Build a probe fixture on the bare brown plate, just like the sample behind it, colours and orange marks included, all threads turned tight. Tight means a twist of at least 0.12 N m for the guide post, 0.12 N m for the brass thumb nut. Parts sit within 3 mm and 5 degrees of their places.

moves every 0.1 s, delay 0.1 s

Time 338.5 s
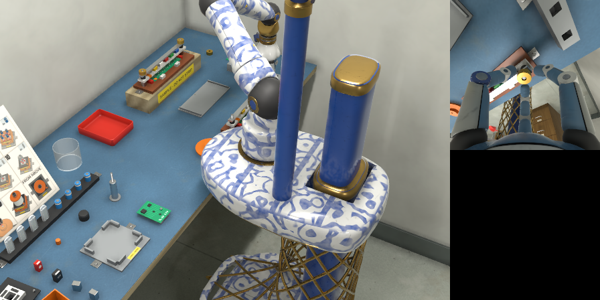C540 R535800705500600500600500507035t500475647i522513647m477513647e494698648

R499499500500444501500
R500499500500444500500
R500499500501444500500e512489498
R500499500500443500500
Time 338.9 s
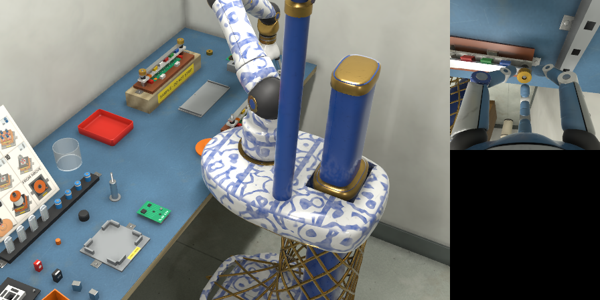C540 R535800705500600500563500578035t500475647i522513647m477513647e499693647

R500499500500443500500
R500500500500444501500
R500499500500444501500
R500499500500443500500e515492499
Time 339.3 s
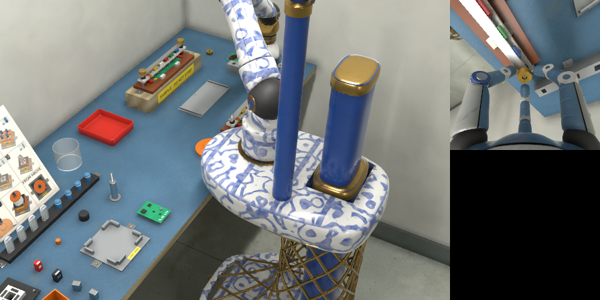C540 R535800705500600500484500599035t500475647i522513647m477513647e507688647

R500500500500444500500
R500500500500443500500
R500499500500443501500
R500499500500444501500
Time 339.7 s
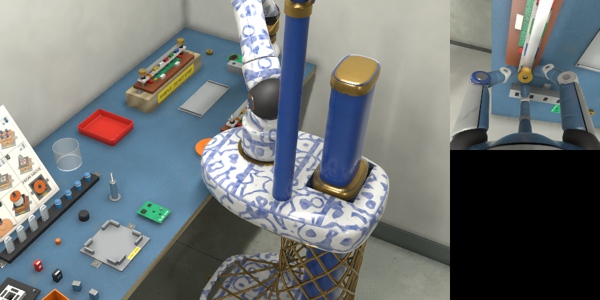C540 R535800705500600500416500555035t500475647i522513647m477513647e514685646

R500500499500444500500e514495499
R500500500500444500500
R499499500500450500500t500506500i496497500m505497500
R500499500500460500500
